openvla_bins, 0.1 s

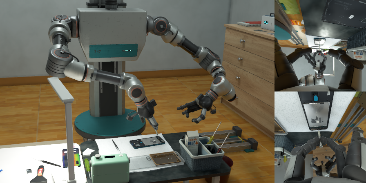R 82 166 1588, 40 76 52, -40 -36 84, 0, tips 0 -10 144, 23 87 141, 0 7 146, -23 87 141. L 259 138 1653, -69 73 -3, 36 30 -88, 39, tips 0 29 129, 23 -103 129, 0 -28 131, -23 -99 132. Camera 748, 2 -95 -32

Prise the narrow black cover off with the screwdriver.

128 128 128 128 128 127 0 128 128 128 128 128 128 128 128 128 128 128 128 126 129 127 128 133 127 81 128 128 128 128 128 128 128 128 128 128 128 128
